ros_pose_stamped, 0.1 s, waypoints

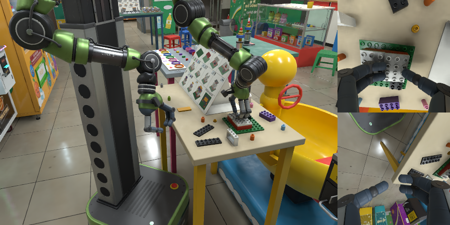R 260 -152 84, 40 15 -90, 28 92 27, 19, tips 0 -19 130, 12 17 131, -12 17 131. L 458 131 37, 0 0 -100, -63 78 0, 29, tips 0 24 130, 12 -22 130, -12 -22 131. Base. Camera 605 -820 542, -39 80 -46, 90 43 -3
right_pose: {position: {x: 0.2601, y: -0.1523, z: 0.0843}, orientation: {x: 0.168, y: 0.961, z: 0.110, w: 0.189}}
right_gripper: {position: 0.0191}
right_thumb: {thumb_x: 0.0000, thumb_y: -0.0189, thumb_z: 0.1295}
right_index: {index_x: 0.0115, index_y: 0.0174, index_z: 0.1307}
right_middle: {middle_x: -0.0115, middle_y: 0.0174, middle_z: 0.1307}
left_pose: {position: {x: 0.4585, y: 0.1311, z: 0.0369}, orientation: {x: 0.334, y: -0.943, z: 0.002, w: 0.000}}
left_gripper: {position: 0.0291}
left_thumb: {thumb_x: 0.0000, thumb_y: 0.0244, thumb_z: 0.1299}
left_index: {index_x: 0.0115, index_y: -0.0216, index_z: 0.1301}
left_middle: {middle_x: -0.0115, middle_y: -0.0219, middle_z: 0.1305}
base: {forward: 0.0000, left: 0.0000, turn_left: 0.000}

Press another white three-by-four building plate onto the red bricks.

right_pose: {position: {x: 0.2602, y: -0.1523, z: 0.0839}, orientation: {x: 0.168, y: 0.961, z: 0.110, w: 0.189}}
right_gripper: {position: 0.0182}
right_thumb: {thumb_x: 0.0000, thumb_y: -0.0185, thumb_z: 0.1294}
right_index: {index_x: 0.0115, index_y: 0.0173, index_z: 0.1308}
right_middle: {middle_x: -0.0115, middle_y: 0.0172, middle_z: 0.1308}
left_pose: {position: {x: 0.4588, y: 0.1304, z: 0.0351}, orientation: {x: 0.333, y: -0.943, z: -0.001, w: 0.002}}
left_gripper: {position: 0.0143}
left_thumb: {thumb_x: 0.0000, thumb_y: 0.0146, thumb_z: 0.1255}
left_index: {index_x: 0.0115, index_y: -0.0155, index_z: 0.1282}
left_middle: {middle_x: -0.0115, middle_y: -0.0147, middle_z: 0.1279}
base: {forward: 0.0003, left: -0.0001, turn_left: 0.000}
